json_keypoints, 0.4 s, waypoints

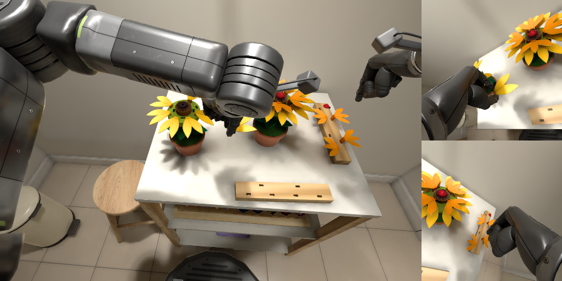R 490 -321 1048, 0 0 -100, 100 -7 0, 0, tips 21 44 80, 17 48 125, 6 43 74, -10 40 66, -22 39 60. L 402 -9 1014, -1 1 -100, -96 -28 1, 3, tips 16 -33 124, 16 -57 125, 7 -44 72, -9 -40 64, -21 -39 58. Base. Head 5 49. Camera 95 4 1359, 61 5 -79, 8 -100 -1
{"right": {"points": [489.4, -320.6, 1167.9, 479.7, -320.0, 1047.9, 499.7, -321.4, 1047.9], "thumb": [21.5, 44.2, 80.2], "index": [17.5, 48.2, 124.7], "middle": [6.2, 43.2, 74.5], "ring": [-10.1, 40.0, 65.9], "little": [-22.0, 39.0, 59.7]}, "left": {"points": [404.1, -9.7, 1134.2, 391.7, -11.9, 1014.3, 413.3, -5.6, 1014.1], "thumb": [15.6, -33.0, 124.5], "index": [15.9, -57.3, 125.3], "middle": [6.5, -43.9, 72.1], "ring": [-9.5, -40.2, 64.4], "little": [-21.1, -38.9, 58.2]}, "base": [0.0, 0.0, 0.000], "head": [0.082, 0.861]}

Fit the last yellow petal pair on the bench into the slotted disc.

{"right": {"points": [489.6, -320.3, 1168.2, 479.9, -319.8, 1048.2, 499.8, -321.2, 1048.2], "thumb": [21.4, 44.3, 80.3], "index": [17.5, 47.6, 124.7], "middle": [6.2, 42.9, 74.6], "ring": [-10.1, 40.0, 65.8], "little": [-21.8, 38.5, 59.7]}, "left": {"points": [468.5, 51.6, 1174.1, 458.6, 42.9, 1054.4, 477.7, 50.7, 1054.0], "thumb": [15.1, -34.1, 123.9], "index": [15.6, -56.5, 125.2], "middle": [6.5, -43.8, 72.0], "ring": [-9.6, -40.2, 65.6], "little": [-21.5, -39.3, 58.4]}, "base": [-0.1, -0.1, 0.000], "head": [0.077, 0.860]}
